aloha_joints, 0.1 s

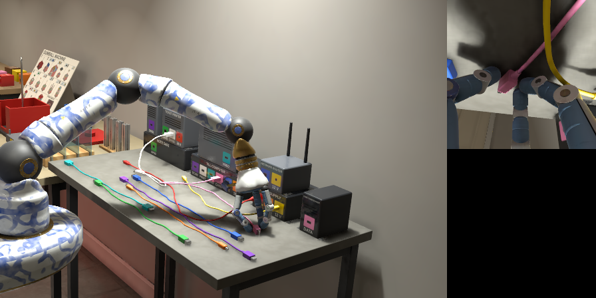R joints -7 56 -54 78 29 50 -25, 583 -318 21, 5 -41 -91, 95 -26 17, 17, tips 0 -35 146, 6 3 145, -7 3 146. Torso joints 412. Base. Camera -424 -1419 653, 59 75 -28, 80 -60 6
[-0.125, 0.979, -0.942, 1.354, 0.510, 0.867, -0.432, 0.12, 0.000, -0.035, 0.146, 0.006, 0.003, 0.145, -0.007, 0.003, 0.146, 0.412, 0.000, 0.000, 0.000]

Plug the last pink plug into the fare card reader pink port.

[-0.125, 0.981, -0.940, 1.357, 0.512, 0.861, -0.432, 0.07, 0.000, -0.030, 0.146, 0.004, 0.002, 0.147, -0.004, 0.003, 0.147, 0.412, 0.000, 0.000, 0.000]
